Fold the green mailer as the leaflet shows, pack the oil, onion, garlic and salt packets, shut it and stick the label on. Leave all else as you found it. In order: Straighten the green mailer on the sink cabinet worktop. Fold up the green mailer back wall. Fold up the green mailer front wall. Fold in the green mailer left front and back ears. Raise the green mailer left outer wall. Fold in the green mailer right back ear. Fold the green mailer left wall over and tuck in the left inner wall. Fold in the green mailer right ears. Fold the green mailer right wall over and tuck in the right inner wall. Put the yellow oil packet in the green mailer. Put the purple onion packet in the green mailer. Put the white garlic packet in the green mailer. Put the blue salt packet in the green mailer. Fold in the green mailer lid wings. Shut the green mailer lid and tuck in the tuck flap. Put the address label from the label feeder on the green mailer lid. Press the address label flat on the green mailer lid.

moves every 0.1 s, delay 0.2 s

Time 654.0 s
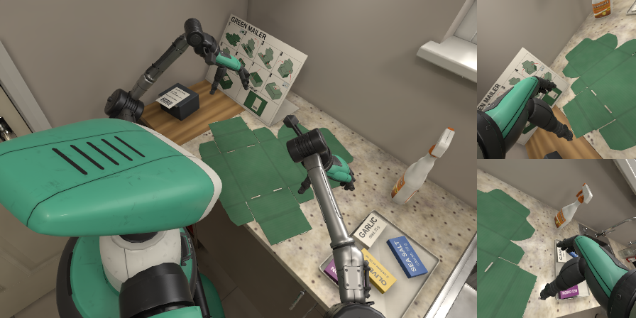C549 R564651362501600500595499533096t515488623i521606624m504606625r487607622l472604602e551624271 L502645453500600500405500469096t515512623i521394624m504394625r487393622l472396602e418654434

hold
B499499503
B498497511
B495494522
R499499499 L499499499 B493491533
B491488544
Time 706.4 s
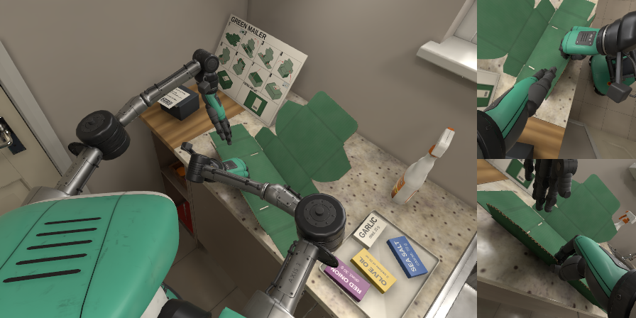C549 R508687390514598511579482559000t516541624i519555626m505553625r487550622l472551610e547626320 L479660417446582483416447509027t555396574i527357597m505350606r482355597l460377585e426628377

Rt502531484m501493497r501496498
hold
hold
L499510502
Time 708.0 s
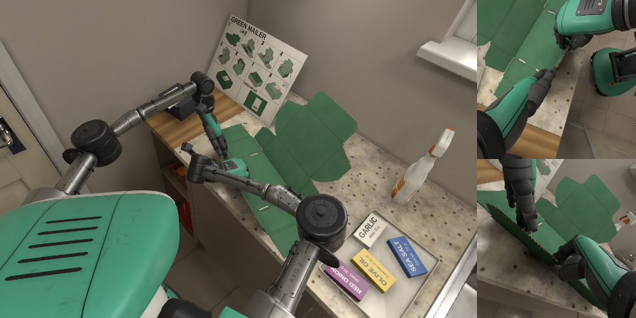C549 R508687390514598511578482560000t517541624i522554626m505552624r488548621l472549610e548626319 L476678416446582481416446507027t555396574i527357597m505350606r482355597l460377585e418638380

R501500489500492500500 L491501479500492499500e471504500
R501501487499491500500 L492500476500491500500e472502499
R501501486499490501500e515495487 L493500473500490500500
R502500485500489501500t501531484m500494497 L494500471500489500500
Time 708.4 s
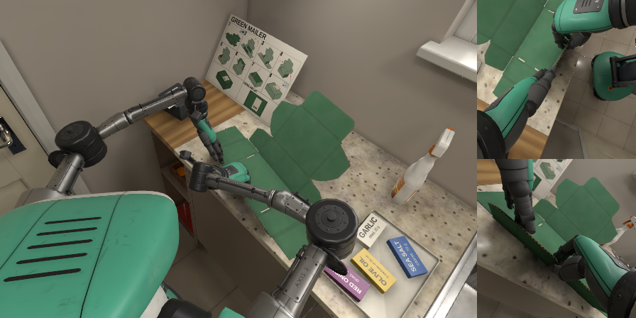C549 R508687385513598513570482569000t517541624i522554626m505552624r488548621l472549610e553625315 L472678406449583476415447496027t555396574i527357597m505350606r482355597l460377585e405640380

R503500484500488500500 L495499470499488500500
R503501484499488500500 L495500469499488500500
R503501484499488500500 L496500469500488500500
R503501485499488501500 L497500469499487500500
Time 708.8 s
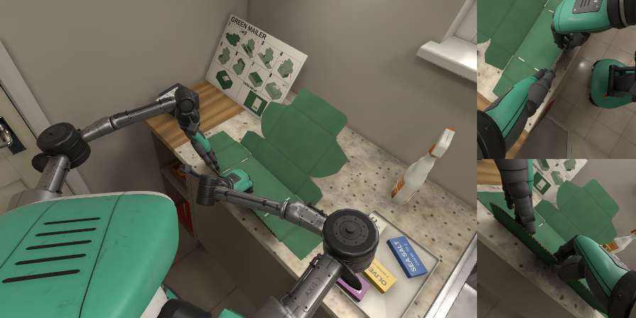C549 R508687379511598515559482579000t517541624i522554626m504552624r488548621l472549610e559624310 L470678395454583468417447483028t555396574i527356597m505350606r482355597l460377585e397642379

R503500485500488501500 L499500470499488500500
R504500486500488500500 L500499472500489500500
R504501489500489500500 L500499475500490500500
R502501494t500531484i497478489m500495498r500498499 L500500485499494500500
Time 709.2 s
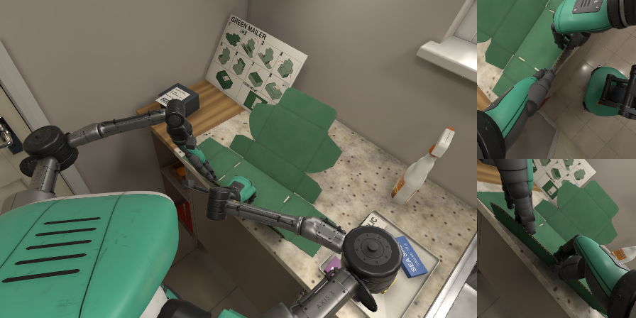C549 R509687372508598516544482588000t517541624i522555626m504552624r488547621l472549610e566624301 L469679381460583460421447468028t555396574i527356596m505350606r482355597l460377585e389643378

R500501498499498500500
L500500500
hold
L500500500
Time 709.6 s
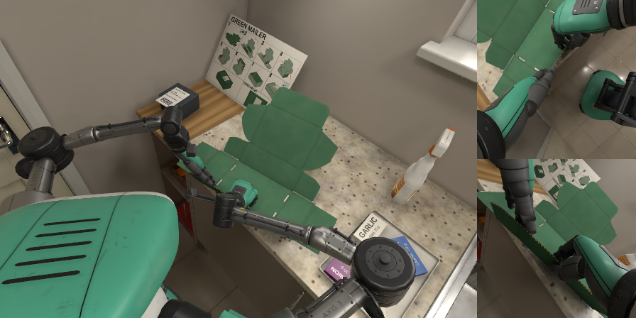C549 R510687370507598517536482591000t517541624i522554626m504551624r488547621l472549610e569624296 L469678375463583457424447463028t555396574i527356597m505350606r482355597l460377585e386643377

R500501500
hold
L499500500
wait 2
R501501497500497501500t499531484i497478489e504496493 L500500492500496500500m500501500
R503501493500493501500e508498487 L501500484500493500500m500497496e494497498
R503500492499493500500 L502499482500493500500m500496495
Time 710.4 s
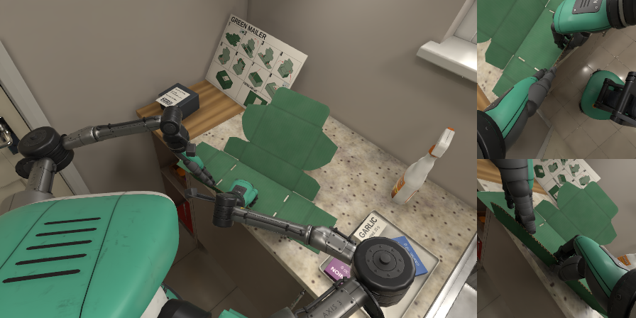C549 R510687370506598517535482592000t517541624i522554626m504551624r488547621l472549610e570623295 L469678374464583456425447461027t555396574i527356596m505351607r482355597l460377585e385643377

R503501494499494500500 L502499485500495500500m500495493
R502501496500496500500 L501500491500496500500m500496495
R501501498500498500500 L500500495m500501500
R500503499 Lm500501500
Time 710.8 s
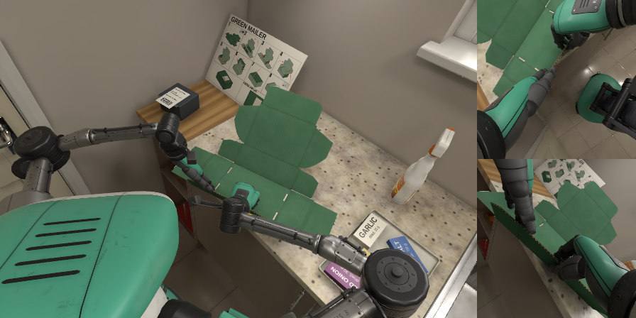C549 R511687367505598517527482595000t516541624i521554626m504551625r488548621l472549610e572624290 L469678368468583454428447455028t555396574i527356597m505349606r482355597l460377585e384642376

R500505500 L501498500m500496495
R500507500 L502493502m500495493
R500508500 L503488506m500495493
R501509500 L504484509
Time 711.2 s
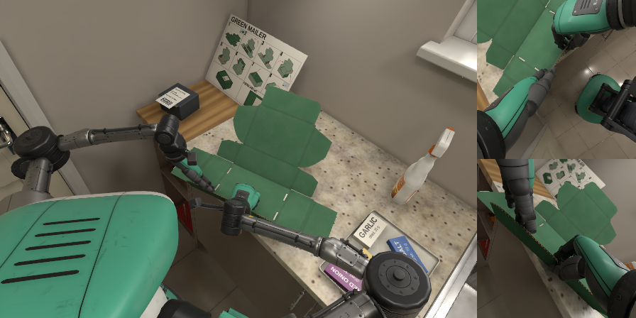C549 R511687367505598518526481595000t516541624i521554626m504551624r488547621l472549610e573624290 L470677367468583453428447454027t555396574i527357597m505350606r482355597l460377585e384642377

R501508501 L504481509m500497496
Rt503532483i498480491m501494496 L504474508m500501500
L503468510
L499473518501503498500m500497495
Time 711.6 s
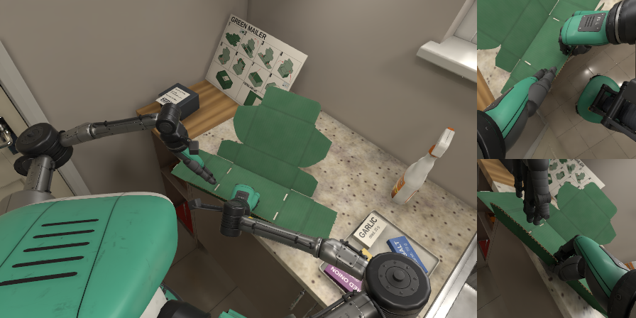C549 R511687366505598518526481595000t516541624i521554626m504551624r488547621l472549610e573624290 L471670370468583453428447454028t555396574i527357597m504349606r482355597l460377585e386640377

L493483528502507495500
L487496536503511493500
L483507541503514492500
L482513542504515492500e485506495
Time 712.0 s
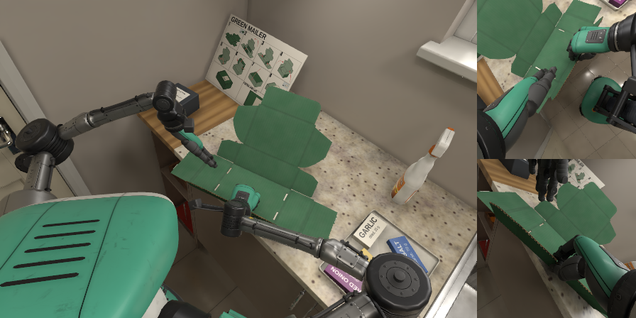C549 R511687366505598518526481595000t517541624i523554626m504551624r488547621l472549610e573625290 L470660379470585458423452459027t555396574i527357597m505350606r482355597l460377585e388637378

L482514542504514491500m500501500
L482514541504514491500m500497496
L482515541505514491500
L482516541505514491500
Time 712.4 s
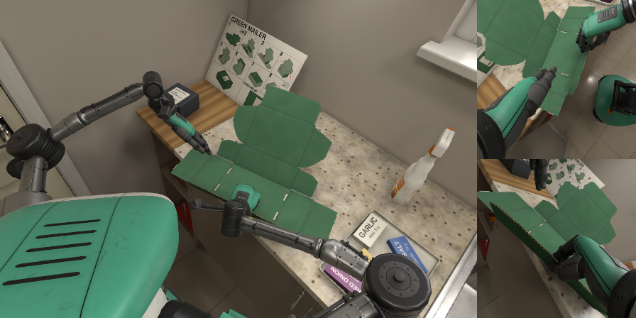C549 R511687366505598518526481595000t517541624i523554626m504551624r488547621l472549610e573625290 L462666400475592470408467477027t555396574i527357597m505352608r482355597l460377585e381641375

L482515541504514491500
L482515541504515491500
L484514539504514492500
L490509524503508495500m500501500
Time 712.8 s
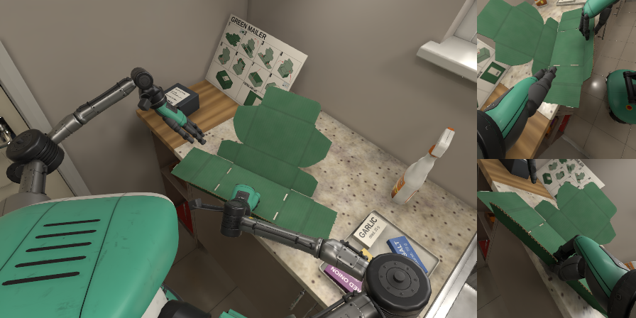C549 R511687366505598518526481595000t517541624i523554626m504551624r488547621l472549610e573625290 L455672416482596479402480493028t555396574i527357597m505350606r482355597l460377585e380644375

L497503509m500497496
Lm500496495
hold
hold
